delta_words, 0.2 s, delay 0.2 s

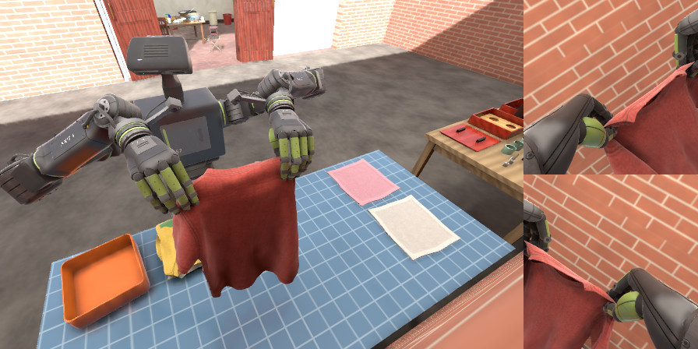R -131 327 285, 44 81 -38, 48 -58 -66, 0, tips 15 39 125, 22 50 126, 5 47 126, -13 47 122, -27 49 109. L 47 335 368, 4 82 -57, -22 56 80, 0, tips 15 -44 123, 19 -57 125, 3 -54 124, -12 -51 122, -27 -53 109. Base. Camera 1607, 0 68 74, 100 0 0

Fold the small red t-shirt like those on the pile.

R right 1 away 1 tipaway 0t503533484i496481491m500491495r500500500l500501500 L right 1 away 1 tipaway 0t504475487i501516494m501506497r500499500l500500500 B472600501
